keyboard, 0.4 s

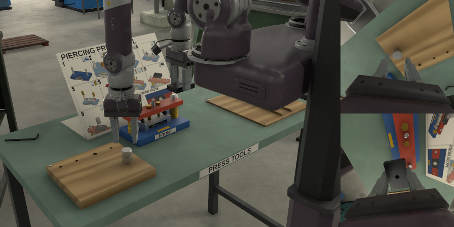R 26 460 1233, 0 100 0, -63 0 78, 50. L -133 514 966, 1 100 0, -100 1 7, 42. Base. Camera 594, -1 42 91, 100 2 0

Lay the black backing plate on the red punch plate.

R> a76 r3 s20 q1 x10 L> a1 f3 s1 q1
